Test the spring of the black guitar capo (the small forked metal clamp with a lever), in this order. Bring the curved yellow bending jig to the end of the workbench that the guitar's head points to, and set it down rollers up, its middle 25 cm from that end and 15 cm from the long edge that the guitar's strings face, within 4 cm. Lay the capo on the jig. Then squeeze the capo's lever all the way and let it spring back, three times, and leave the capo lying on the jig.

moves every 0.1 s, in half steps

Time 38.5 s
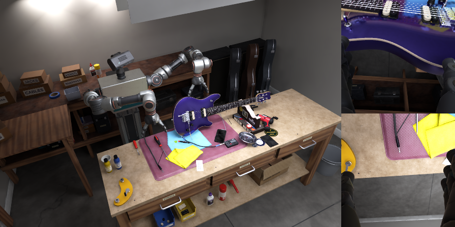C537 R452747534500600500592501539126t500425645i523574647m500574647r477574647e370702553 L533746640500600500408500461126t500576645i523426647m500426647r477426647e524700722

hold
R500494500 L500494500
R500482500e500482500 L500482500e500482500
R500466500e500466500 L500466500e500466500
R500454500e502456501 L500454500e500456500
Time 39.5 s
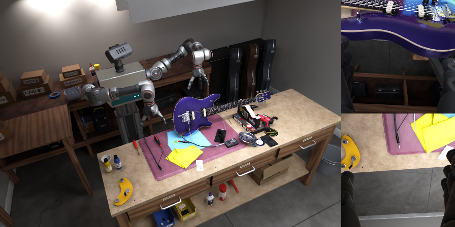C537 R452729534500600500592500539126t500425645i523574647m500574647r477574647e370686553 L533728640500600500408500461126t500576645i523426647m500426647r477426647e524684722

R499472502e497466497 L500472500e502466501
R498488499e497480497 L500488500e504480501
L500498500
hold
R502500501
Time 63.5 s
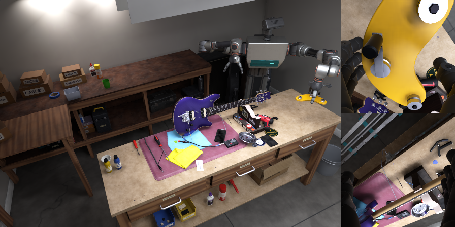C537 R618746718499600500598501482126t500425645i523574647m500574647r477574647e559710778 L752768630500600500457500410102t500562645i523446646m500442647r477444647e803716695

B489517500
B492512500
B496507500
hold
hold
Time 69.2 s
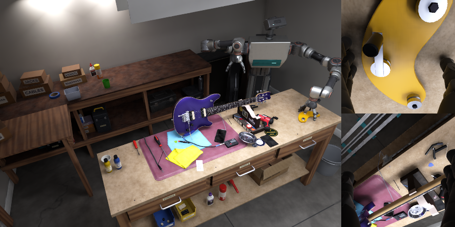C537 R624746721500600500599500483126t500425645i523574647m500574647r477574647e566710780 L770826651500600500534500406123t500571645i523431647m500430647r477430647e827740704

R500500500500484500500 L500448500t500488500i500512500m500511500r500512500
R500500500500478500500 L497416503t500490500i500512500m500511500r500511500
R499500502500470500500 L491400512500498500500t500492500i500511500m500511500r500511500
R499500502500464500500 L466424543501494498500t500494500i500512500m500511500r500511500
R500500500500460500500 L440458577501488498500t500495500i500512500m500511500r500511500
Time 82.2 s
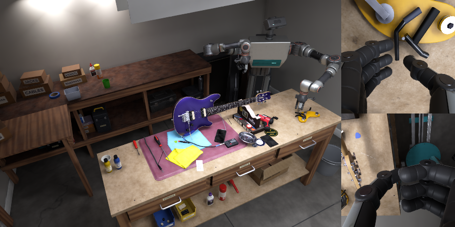C537 R644750718501600494460506592000t500499645i523511609m500511608r477511609e570714766 L751814657499600498449497414015t500517645i523484647m500484647r477485646e820733700

R622526484490468498500e556486412 L492490488502562501500r500499500
R624528484490470498500e563492411 L492498488500568500500
R624528486491470496500e571498412 L492498488500570500500
R622530484490470494500e576506416 L492498488500572500500
R622532479488472493500e581512420 L490496487498572499500
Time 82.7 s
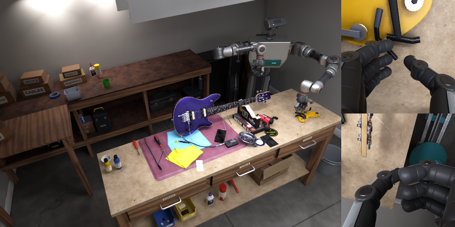C537 R678758714506599487436514576000t500499645i523511609m500511608r477511609e589712742 L748813654498600500407498463016t500517645i523484647m500484647r477484647e817733699

R619538476486476492500 L490498487500570500500
R614546472484480492500 L492500488501570503500
R609554463482484491500 L492502488501572503500
R605558457481490488500 L490504487503572503500
R597566455478496485500 L490506487503570503500
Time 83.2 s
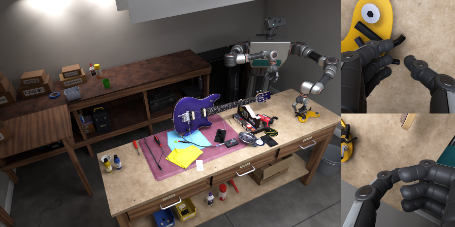C537 R709772704516595473427530562000t500499645i523511609m500511608r477511609e611721724 L746814651496600503405495530016t500517645i523484647m500484647r477484647e813735697

R591572450476500484500 L490506487503570503500
R586576446475502482500 L490506487504570501500
R582580444475504482500 L490506487506570502500
R577584442477506482500 L492506488505568504500
R572588438478508480500 L492506488503562503500
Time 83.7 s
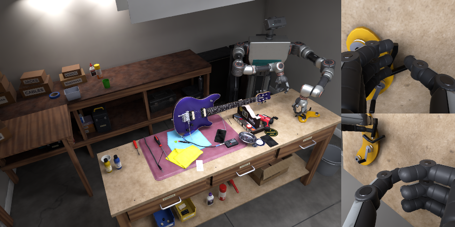C537 R732793689529584454435552556000t500499645i523511609m500511608r477511609e628741717 L743815648498600510442491581016t500517645i523484647m500484647r477484647e807739695

R566590436479508481500 L495504491502548501500
R560592435481506484500 L495502496502532501500
R551590436484506485500
R543584440488506487500 L498500499500504500500
R532566452491506490500
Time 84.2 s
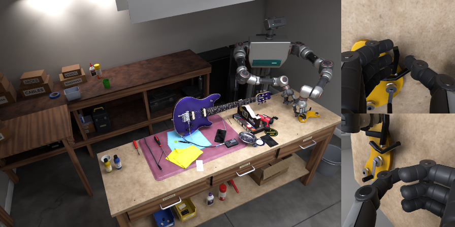C537 R747816672536573442446567551000t500499645i523511609m500511608r477511609e641763720 L742816647499599511460490591016t500517645i523484647m500484647r477484647e803740694

R518546466492504493500 L500500500
R505524483
hold
hold
hold
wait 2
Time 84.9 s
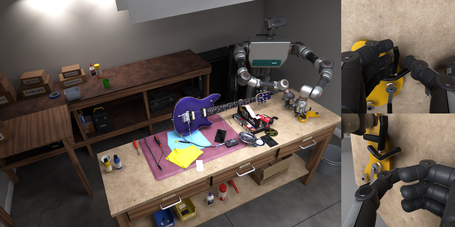C537 R749820669537571440449570550000t500499645i523511609m500511608r477511609e644768721 L743816647499599511460490591016t500517645i523484647m500484647r477484647e803740694

R501508492 L500514500
R501514486 L497526501
R500518485 L497528501
R500518485 L500524500
R500514485 L500520500
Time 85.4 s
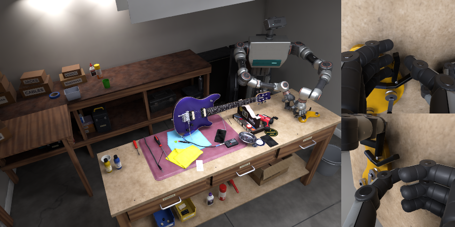C537 R749824666537571440449570550000t500499645i523511609m500511608r477511609e645769722 L742821647499599511460490591016t500517645i523484647m500484647r477484647e802743694

R500510489500502500500 L500514500
R498506493 L500508500
hold
R500500500
hold
L500500500499502502500
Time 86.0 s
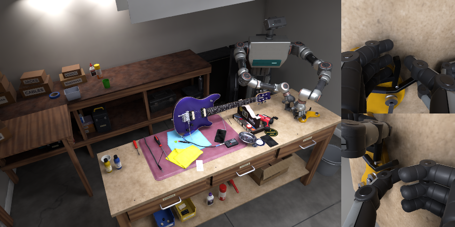C537 R749825665537571440449570551000t500499645i523511609m500511608r477511609e646770722 L742823647499599511460490591016t500517645i523484647m500484647r477484646e802744694

R498500493
R496500488 L501502503500504500500
R497498486 L500502506500506500500
R499496487t500501501 L499504508500506500500
R503494488t500500501 L499504508500504500500
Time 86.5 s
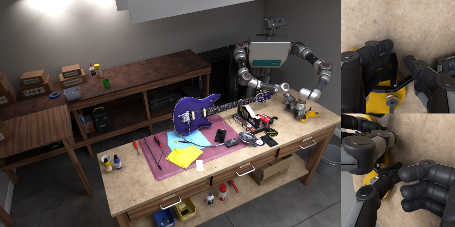C537 R749825662537571440449570551000t500503643i523511609m500511608r477511609e646769721 L742823648499599510464490593019t500517645i523484647m500481648r477482647e803744694

R501494487 L498506510502504501500m500503499
R497496486t500496503 L498508510502504501500r500503500
R494496483t500494503 L500508511m500507498
R491498479t500493504 L500510511503502499500m500509498r500505500
R490498477 L500512511503502499500m500511497r500506500
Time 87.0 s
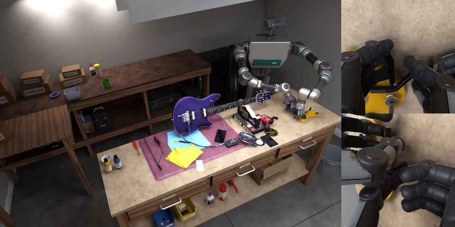C537 R748824660537571440449569551000t500509640i523511609m500511608r477511609e647768721 L742823649500599510467491594025t500517645i523484647m500475649r477480647e803744694

R490498477 L500512511502502501500m500514496r500508499
R489498474t500486507 L501514513m500517495
R489498474t500484508 L501514513m500519494r500510499
R489498474t500482509 L501514513504500500500m500522494
R489498474t500480510i500500499 L500516515m500524493r500511498
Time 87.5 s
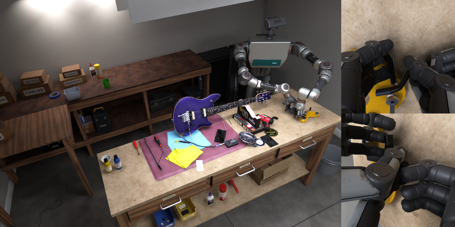C537 R747823658537571440449569551000t500511639i523512609m500511608r477511609e646767721 L742823649500600509469492595025t500516645i523484647m500473649r477480648e803743695

R489498474t500479510 Lm500526492r500512498
R491500475t500477511 Lm500528491
R491500475t500475511 Lt500502501m500529490r500513497
R490500477t500474512 L502518516504496501500t500503501m500531489r500514497
R490502477t500472512i500498499 Lm500532488
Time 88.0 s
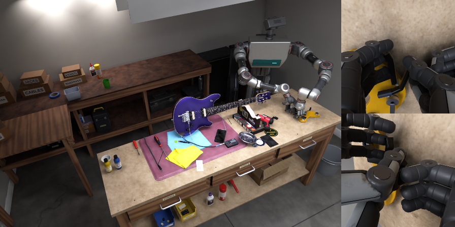C537 R746823658537571441449569551000t500510640i523512608m500511608r477511609e646767721 L742823648500600508468492594023t500516644i523484647m500475649r477481647e803743695

Rt500471512 L502516518506498500500t500504501m500533487r500514497
R490500477t500470512i500499500 L500516517506498500500m500534486r500514497
Ri500500501 Lt500504501m500535485r500515496
Rt500470512 Lm500536484r500515496
Rt500469512 Lt500503501m500536483r500515496
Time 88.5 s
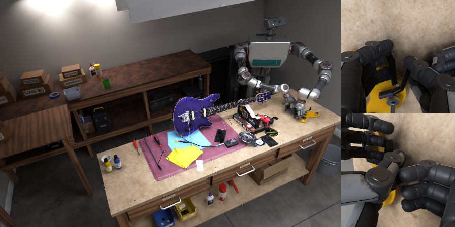C537 R746824657537571441449569551000t500507641i523511608m500511608r477511609e645767721 L742823648500600509467492594023t500518645i523484647m500478648r477483647e803743695

R494500478t500468512 L501516520m500536483r500515496
R490502481t500466512 L501516520506500500500m500536482
R488504480t500465512 L501516520506502500500m500537482r500515496
Rt500464512 Lm500537481
Rt500463512 Lt500498500m500537481
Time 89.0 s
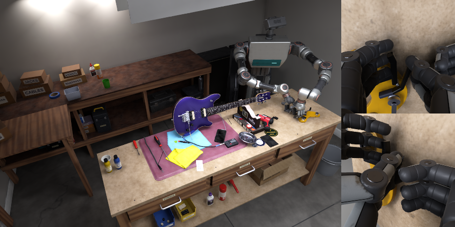C537 R745824658537571441449569551000t500504643i523511609m500511608r477511609e644767721 L742823648501600509469492595022t500520646i523484647m500480647r477484647e803743695

Rt500463511 Lm500537481
Rt500463511 Lt500498499m500538480
R495500474t500463510
Lm500538480
R494502476 L500516517m500538480
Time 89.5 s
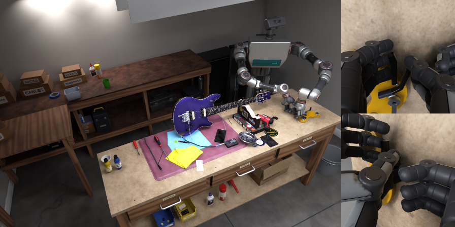C537 R745824659537572441449569551000t500502644i523511609m500511608r477511609e644767721 L743823648500600509469492595019t500518645i523484647m500482647r477484646e803743695

R495504479t500463511 L502516516
R496504483t500464510 L503514514506494500500m500537480
R496504488 L503514514506492500500
R498504488t500466508 L501512513504492501500r500511497
R499504491t500467508 L500510511504492501500
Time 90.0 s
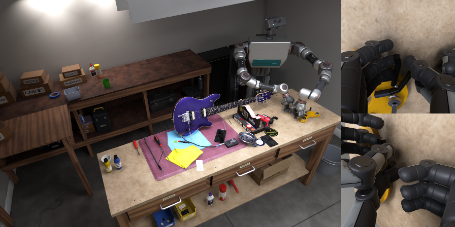C537 R745825661538571441449569551000t500494648i523511609m500511608r477511609e644768721 L743824647500600509465492593010t500518645i523484647m500490645r477487646e803744695

R500502494497502501500 L501508509504490500500m500530482r500509498
R500502494t500473506 L499508508504490500500m500527484r500508498
R500502494t500476505 L499506508504492501500m500525485r500507498
R502502494t500479504 L499506508504492501500m500522486r500506499
R500502494t500482503 L500504506504492500500m500521487r500504499
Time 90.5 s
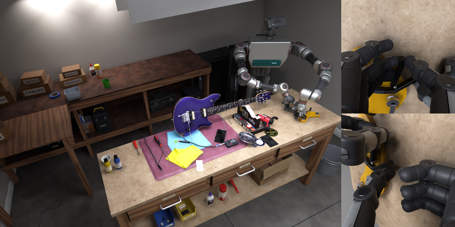C537 R748825664538571441448569550007t500486651i523511609m500511608r477511609e644769722 L743824646499599510459490591006t500518645i523484647m500494643r477490645e803744694

R498502495t500485502 L500504504503494499500m500518489r500503500
R494502493t500487502 L503502503502494501500m500516491r500501500
R494502493t500490501 L504502501502492501500t500499500m500514492r500499501
R495502496t500494501r500501499 L504502501m500512493r500498501
R496502500t500497501 L504502501501494498500t500498500m500510495r500496501
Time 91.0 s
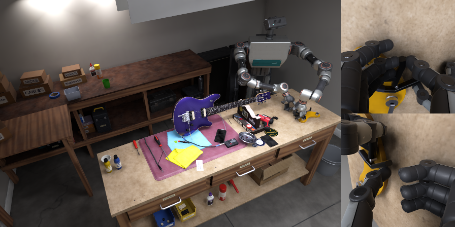C537 R747826665537571440448569550013t500480652i523511609m500511608r477511608e645770722 L743823645498599511455490589006t500519645i523484647m500495642r477491645e802744694

R497502501t500499500 Lm500508496r500495502
R502502501t500502499 L501500503502500501500t500497500m500506497r500493502
Rt500505499 L501500503502502501500m500504498r500492502
R502500501t500507498 L501502503500502500500m500502499r500492502
R502500501t500509498 Lt500496499m500500501r500493502
